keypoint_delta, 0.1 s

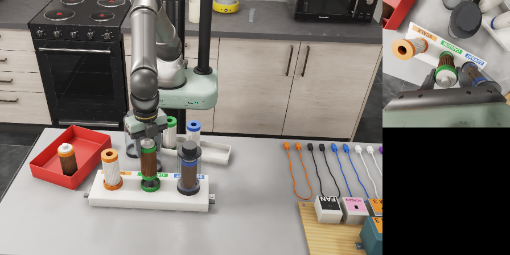R -110 726 873, 0 100 0, 87 0 49, 49. Base. Camera 911, 1 59 81, 100 -2 0

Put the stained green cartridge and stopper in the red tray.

R476484526505500511495500487
